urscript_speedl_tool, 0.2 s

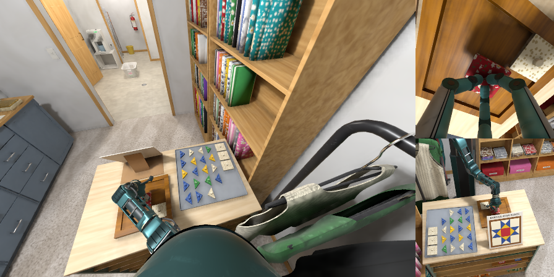R -370 808 299, 0 100 0, 26 0 -97, 9, tips 0 -13 151, 11 6 152, -12 7 152. Base. Camera 1707, 0 72 69, 100 0 0

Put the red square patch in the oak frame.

speedl(in_tool([0.004, 0.001, 0.054, 0.00, 0.00, 0.02]), a=5)
rq_move(255)
set_thumb([0.000, 0.000, 0.000])
set_index([0.000, 0.000, 0.000])
set_middle([0.000, 0.000, 0.000])
set_base([0.000, 0.000, 0.00])
